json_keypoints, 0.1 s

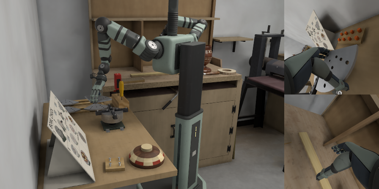R 416 -343 326, 0 -2 -100, 99 -17 1, 81, tips 13 -10 103, 18 89 104, 3 90 105, -11 90 102. L 256 467 129, -4 8 -100, 46 -88 -9, 81, tips 14 19 98, 18 -98 99, 4 -98 101, -11 -93 100. Base. Camera -915 1402 654, 62 -72 -32, -75 -66 1
{"right": {"points": [415.3, -341.0, 445.8, 366.2, -334.4, 325.5, 465.4, -351.2, 326.2], "thumb": [12.5, -10.4, 103.3], "index": [17.7, 89.0, 104.3], "middle": [3.3, 89.6, 105.3], "ring": [-10.5, 89.9, 102.2]}, "left": {"points": [261.0, 458.1, 248.1, 278.9, 422.9, 124.1, 232.7, 511.9, 133.1], "thumb": [13.8, 19.4, 98.3], "index": [18.5, -98.2, 98.9], "middle": [3.7, -97.8, 101.0], "ring": [-10.8, -93.3, 100.5]}, "base": [0.0, 0.0, 0.000]}

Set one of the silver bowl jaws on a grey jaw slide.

{"right": {"points": [415.4, -341.3, 446.1, 366.5, -334.7, 325.7, 465.6, -351.6, 326.5]}, "left": {"points": [234.5, 447.8, 249.2, 258.9, 418.3, 124.8, 193.5, 494.1, 134.7], "thumb": [10.8, 13.4, 100.3], "index": [17.4, -80.8, 104.2], "middle": [3.3, -89.9, 102.9], "ring": [-8.9, -86.3, 102.4]}, "base": [-0.1, 0.0, 0.000]}
